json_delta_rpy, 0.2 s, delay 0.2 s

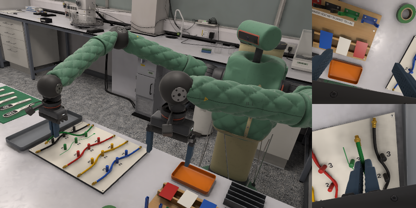R 839 -650 73, 1 0 -100, -6 -100 0, 6. L 889 -138 215, 0 0 -100, 0 -100 0, 110. Camera 1435 53 653, -82 -37 -44, -44 89 8

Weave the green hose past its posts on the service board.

{"right": {"position": {"x": -34.2, "y": 2.5, "z": 34.3}, "rotation": {"roll": 0.0, "pitch": 0.0, "yaw": -0.3}, "grip": 0.00}, "left": {"position": {"x": 0.3, "y": -0.5, "z": -0.3}}}
